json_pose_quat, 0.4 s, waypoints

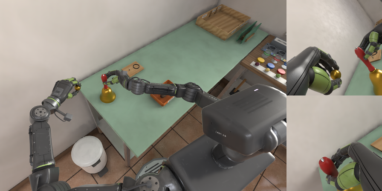R 641 134 162, 43 78 -45, 87 -49 0, 21, tips 15 28 125, 24 65 125, 6 63 125, -10 43 56, -22 42 51. L 614 289 211, 45 -51 -74, -50 54 -68, 18, tips 14 -30 124, 21 -63 125, 3 -63 125, -13 -57 122, -28 -59 109. Base. Camera 56 288 855, 47 -34 -82, -51 -86 7
{"right": {"position": [0.641, 0.134, 0.162], "rotation": [0.267, -0.736, -0.431, -0.450], "gripper": 0.021, "thumb": [0.015, 0.028, 0.125], "index": [0.024, 0.065, 0.125], "middle": [0.006, 0.063, 0.125], "ring": [-0.010, 0.043, 0.056], "little": [-0.022, 0.042, 0.051]}, "left": {"position": [0.614, 0.289, 0.211], "rotation": [0.128, -0.336, 0.869, -0.340], "gripper": 0.018, "thumb": [0.014, -0.030, 0.124], "index": [0.021, -0.063, 0.125], "middle": [0.003, -0.063, 0.125], "ring": [-0.013, -0.057, 0.122], "little": [-0.028, -0.059, 0.109]}, "base": [0.000, 0.000, 0.000]}

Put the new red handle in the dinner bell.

{"right": {"position": [0.641, 0.134, 0.161], "rotation": [0.268, -0.734, -0.434, -0.448], "gripper": 0.034, "thumb": [0.015, 0.018, 0.125], "index": [0.024, 0.074, 0.126], "middle": [0.006, 0.074, 0.125], "ring": [-0.011, 0.043, 0.057], "little": [-0.021, 0.041, 0.051]}, "left": {"position": [0.614, 0.288, 0.211], "gripper": 0.003, "thumb": [0.015, -0.038, 0.122], "index": [0.021, -0.059, 0.125], "middle": [0.004, -0.059, 0.124], "little": [-0.027, -0.060, 0.109]}}
